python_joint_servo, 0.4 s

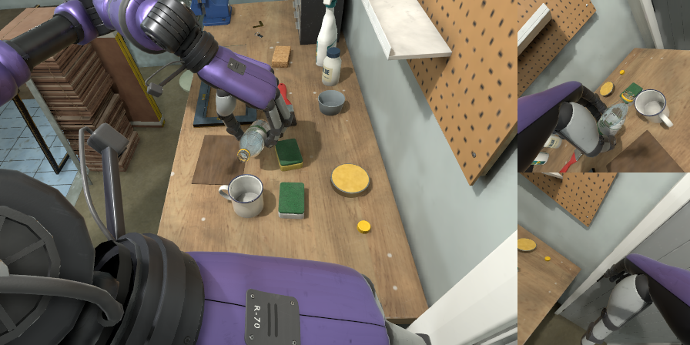R joints 106 25 -74 103 68 -99 73, 761 -76 301, 0 0 -100, 100 0 0, 168, tips 26 -18 216, 37 182 218, 7 183 219, -22 184 213, -49 181 180. L joints 77 73 -60 126 65 -76 39, 690 463 119, 4 8 -100, -98 19 -2, 53, tips 26 -41 218, 41 -120 219, 11 -120 219, -18 -74 98, -39 -73 89. Torso joints 396. Camera 747 -154 724, -6 63 -78, 100 1 -7
right.servo_j([1.857, 0.428, -1.293, 1.793, 1.187, -1.733, 1.276])
right.gripper.move(0.168)
right.move_thumb(0.026, -0.018, 0.216)
right.move_index(0.037, 0.182, 0.218)
right.move_middle(0.007, 0.183, 0.219)
right.move_ring(-0.022, 0.184, 0.213)
right.move_little(-0.049, 0.181, 0.180)
left.servo_j([1.337, 1.276, -1.053, 2.197, 1.129, -1.329, 0.685])
left.gripper.move(0.053)
left.move_thumb(0.026, -0.041, 0.218)
left.move_index(0.041, -0.120, 0.219)
left.move_middle(0.011, -0.120, 0.219)
left.move_ring(-0.018, -0.074, 0.098)
left.move_little(-0.039, -0.073, 0.089)
torso.move(0.396)

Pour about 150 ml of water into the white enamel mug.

right.servo_j([1.857, 0.428, -1.293, 1.794, 1.187, -1.733, 1.277])
left.servo_j([1.355, 1.208, -1.093, 2.247, 0.983, -1.460, 0.711])
left.gripper.move(0.038)
left.move_thumb(0.029, -0.074, 0.210)
left.move_index(0.039, -0.104, 0.215)
left.move_middle(0.010, -0.104, 0.214)
left.move_ring(-0.018, -0.075, 0.098)
left.move_little(-0.038, -0.073, 0.089)
